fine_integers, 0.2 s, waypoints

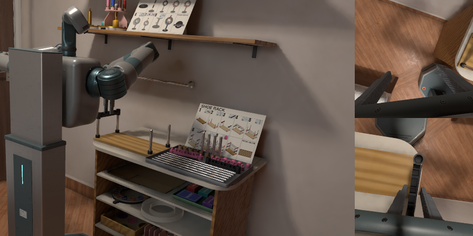R 531 183 169, 0 0 -100, 5 100 0, 36. L 419 482 260, 0 0 -100, 39 -92 0, 128. Base. Camera -956 -1132 602, 85 47 -22, 50 -86 8
53140,18299,16917,-811,-31397,-1,3605,41928,48165,25979,-30795,-6206,46,12800,0,0,0

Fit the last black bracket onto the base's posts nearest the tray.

53170,18050,17613,-816,-31397,-16,3605,41888,48131,26024,-30796,-6205,34,12800,3,-1,-3
